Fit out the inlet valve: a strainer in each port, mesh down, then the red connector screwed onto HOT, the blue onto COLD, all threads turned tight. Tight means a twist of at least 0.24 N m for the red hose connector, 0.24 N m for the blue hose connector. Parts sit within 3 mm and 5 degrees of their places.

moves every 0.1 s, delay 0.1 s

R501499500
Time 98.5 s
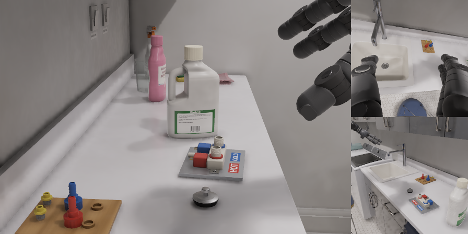C518 R533521359427564524517483597152t500408677i515590678m485590678e604406429

R501500500
R502504500e499506499
R502510499e499512499
R501515499e499518500
R501519500e498521499
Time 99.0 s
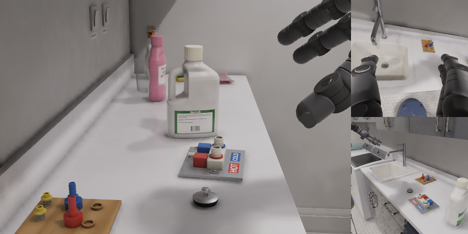C518 R534524359427565524517483597152t500408677i515590678m485590678e604408429

R501524500e496523498
R502524500e496523498
R502522499e497523498
R502520499e498522499
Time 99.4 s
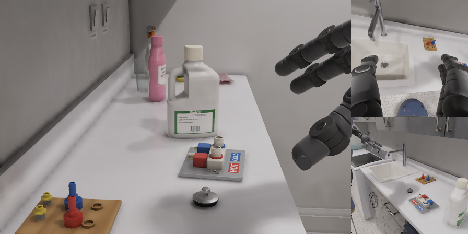C518 R533533359427565524517483597152t500408677i515590678m485590678e604417428

R501519500e499521500
R501519500e499521500
R501520500e498522499
R501519500e498522500
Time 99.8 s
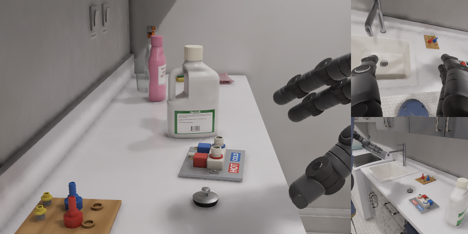C518 R533542359427564524517483597152t500408677i515590678m485590678e604426428

R501520500e499522500
R502521500e499523499
R502521500e498523499
R501519499e499522500
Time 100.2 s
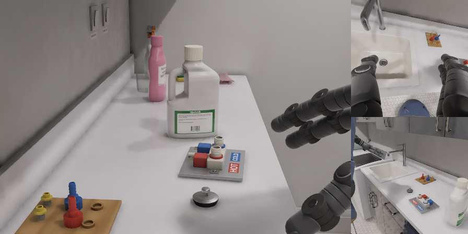C518 R533552359427565524517483597152t500408677i515590678m485590678e604435428

R501520499e498522499
R502520500e498522499
R502520500e498522500
R501519500e499522500
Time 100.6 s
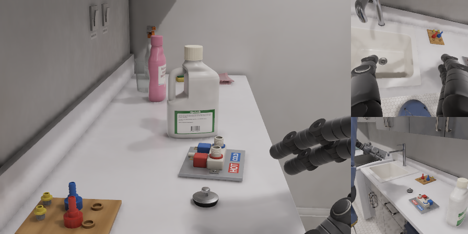C518 R533561359427565524517483597152t500408677i515590678m485590678e604444428

R501519500e499522500
R501519500e499522500
R501517499e500521500
R501514499e501519502
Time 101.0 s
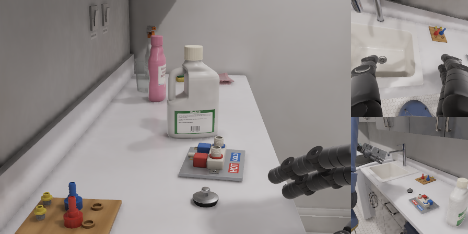C518 R533569359427564524517483597152t500408677i515590678m485590678e604453429

R501508500e501513501
Re499506500
R502499500
hold
